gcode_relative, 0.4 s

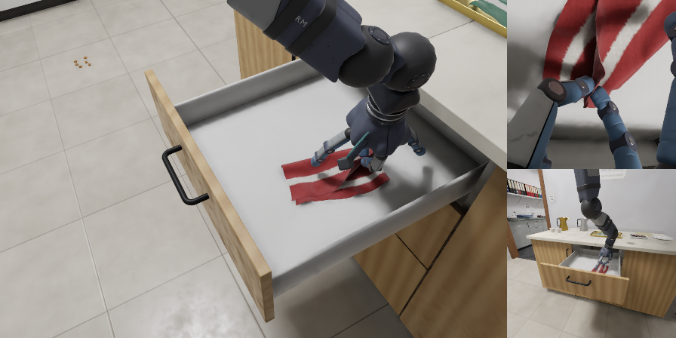R 263 -79 661, 11 21 -97, 39 89 24, 0, tips 0 -7 147, 90 0 145, 0 8 148, -98 0 142. Base. Camera -106 -419 1204, 25 59 -77, 88 -46 -6

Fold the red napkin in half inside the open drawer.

G91 G1 X-0.1 Y-0.4 Z-5.5 A1.0 B-0.8 C0.5 S0.0
